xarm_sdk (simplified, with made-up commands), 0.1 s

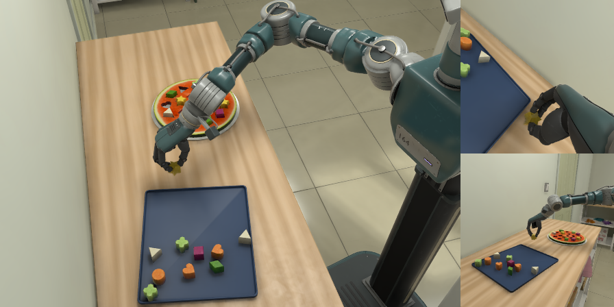R 547 -359 93, 1 1 -100, 99 -15 1, 15, tips 15 31 124, 24 61 125, 6 61 125, -10 42 57, -22 41 52. Base. Camera 803 465 1067, -31 -60 -74, -89 46 0
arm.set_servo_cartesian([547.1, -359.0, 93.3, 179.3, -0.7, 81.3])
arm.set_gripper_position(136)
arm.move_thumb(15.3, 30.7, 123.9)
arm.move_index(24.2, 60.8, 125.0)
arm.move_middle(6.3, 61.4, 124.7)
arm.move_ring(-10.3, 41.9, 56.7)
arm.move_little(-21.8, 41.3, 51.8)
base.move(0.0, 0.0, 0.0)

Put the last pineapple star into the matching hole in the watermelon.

arm.set_servo_cartesian([515.7, -400.8, 93.6, 179.8, -0.6, 76.8])
arm.set_gripper_position(5)
arm.move_thumb(16.0, 37.9, 122.3)
arm.move_index(22.8, 56.7, 123.4)
arm.move_middle(6.2, 58.5, 124.0)
arm.move_ring(-10.1, 41.8, 56.8)
arm.move_little(-21.3, 40.8, 52.1)
